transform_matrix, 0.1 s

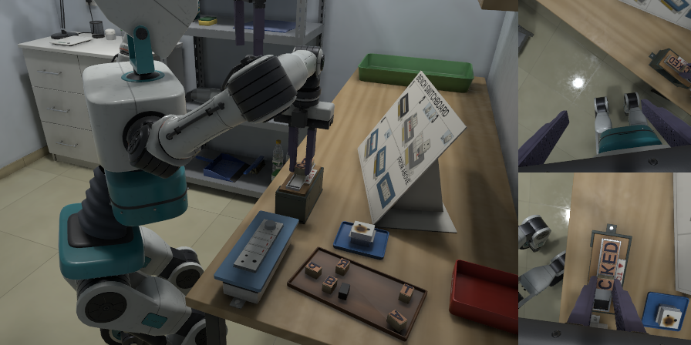R 387 -229 110, 0 0 -100, 72 -69 0, 27. L 367 69 340, 0 0 -100, 0 -100 0, 128. Base. Camera -47 -1021 595, 33 81 -49, 93 -38 1
right matrix: 0.693 0.721 0.004 0.387 0.721 -0.693 0.003 -0.229 0.005 0.000 -1.000 0.110; gripper: 0.027
left matrix: 1.000 0.001 0.001 0.367 0.001 -1.000 -0.001 0.069 0.001 0.001 -1.000 0.340; gripper: 0.128
base: 0.000 0.000 0.000

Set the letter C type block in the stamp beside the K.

right matrix: 0.694 0.720 0.004 0.389 0.720 -0.694 0.003 -0.229 0.005 0.001 -1.000 0.108; gripper: 0.019
